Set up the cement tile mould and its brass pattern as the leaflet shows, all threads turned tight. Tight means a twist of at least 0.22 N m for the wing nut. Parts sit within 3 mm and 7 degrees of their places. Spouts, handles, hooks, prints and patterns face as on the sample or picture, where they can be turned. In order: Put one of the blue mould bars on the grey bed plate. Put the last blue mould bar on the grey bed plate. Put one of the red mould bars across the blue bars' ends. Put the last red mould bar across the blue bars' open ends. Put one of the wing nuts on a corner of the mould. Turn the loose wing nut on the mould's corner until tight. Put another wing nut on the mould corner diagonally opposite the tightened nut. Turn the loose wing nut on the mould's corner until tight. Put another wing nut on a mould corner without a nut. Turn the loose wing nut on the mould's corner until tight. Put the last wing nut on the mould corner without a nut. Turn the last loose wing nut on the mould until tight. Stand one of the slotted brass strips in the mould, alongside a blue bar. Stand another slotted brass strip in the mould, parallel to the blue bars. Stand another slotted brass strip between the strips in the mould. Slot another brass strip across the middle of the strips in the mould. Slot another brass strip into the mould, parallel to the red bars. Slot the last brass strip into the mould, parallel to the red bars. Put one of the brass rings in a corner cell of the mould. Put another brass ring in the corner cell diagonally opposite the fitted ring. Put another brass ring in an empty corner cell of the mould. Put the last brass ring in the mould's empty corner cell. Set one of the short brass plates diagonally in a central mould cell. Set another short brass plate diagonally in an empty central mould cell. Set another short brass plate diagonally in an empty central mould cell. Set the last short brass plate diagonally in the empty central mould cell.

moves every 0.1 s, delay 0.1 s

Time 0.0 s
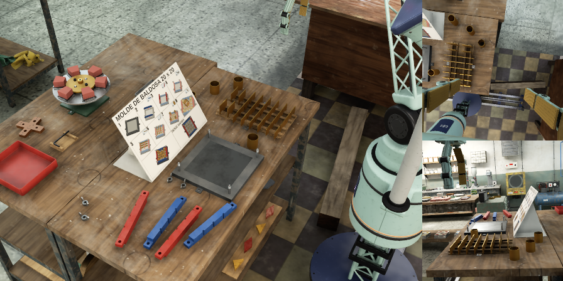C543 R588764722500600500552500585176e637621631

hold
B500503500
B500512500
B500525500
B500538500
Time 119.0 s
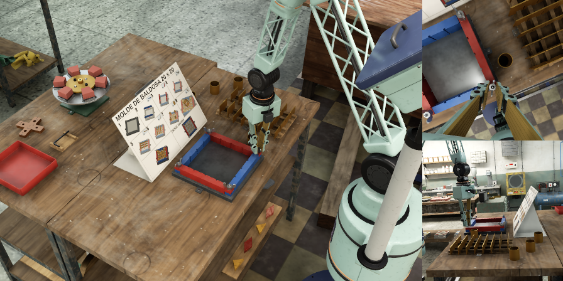C543 R546830602500600500592500539020e571633578

R499502500500538501500
R499502500500541501500
R499502501500542500500
R499502501500542500500
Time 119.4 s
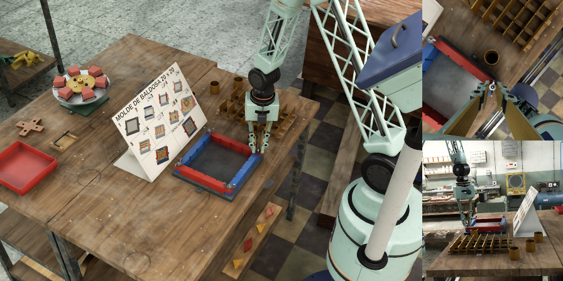C543 R546831602500600500600500491020e572633578

R499502500500542501500
R500502500500542501500
R500501501500542500500
R500501501500542500500
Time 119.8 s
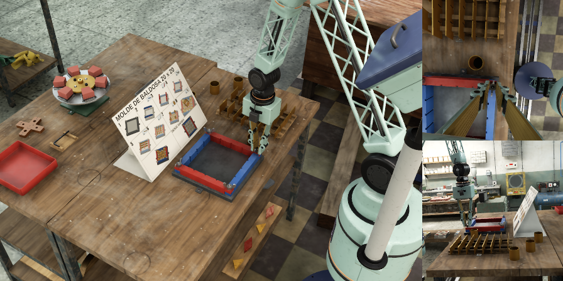C543 R546831602500600500573500431020e572633578

R499501500500542500500
R499501500500542499500
R500501501500542500500
R500501501500542501500
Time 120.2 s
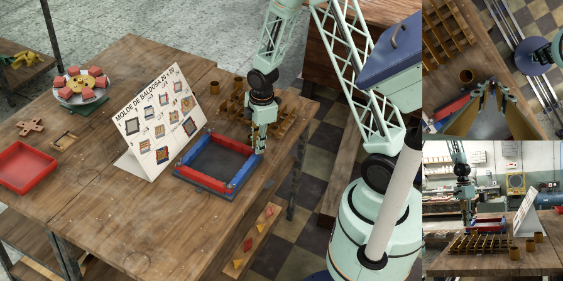C543 R546831602500600500522500402020e571633578

R500501500500542501500
R500501501500536499500
R500501501500527500500
R500501500500516500500
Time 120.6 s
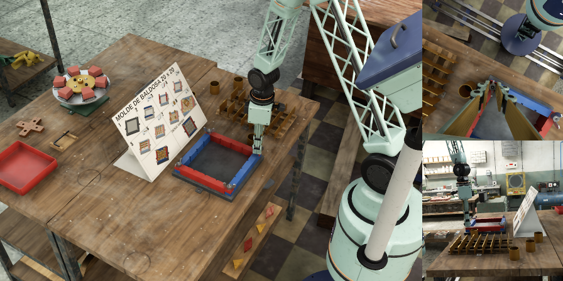C543 R546831602500600500476500403020e571633578

hold
R500501500500501500500
hold
hold
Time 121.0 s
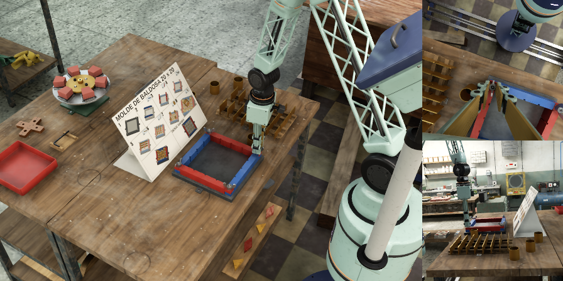C543 R546831602499600500467500406020e572633578

R500501500500500499514
hold
hold
hold
